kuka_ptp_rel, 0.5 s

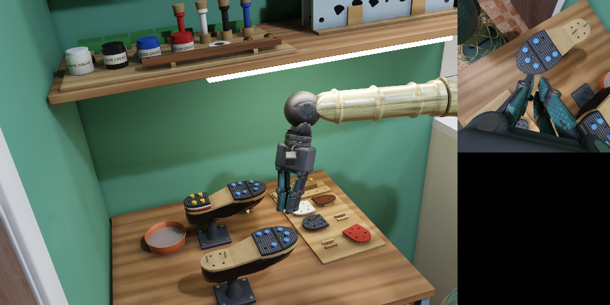R joints 117 22 86 101 -47 -78 -52, 592 142 190, -23 29 -93, 79 62 0, 11. Torso joints 400. Base. Camera -201 464 792, 86 -20 -46, -28 -96 -10

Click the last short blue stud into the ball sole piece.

PTP_REL {A1 3.18, A2 -7.51, A3 2.14, A4 1.70, A5 1.86, A6 4.57, A7 8.45}
GRIP(0.4)
SET_torso({t1 1.0})
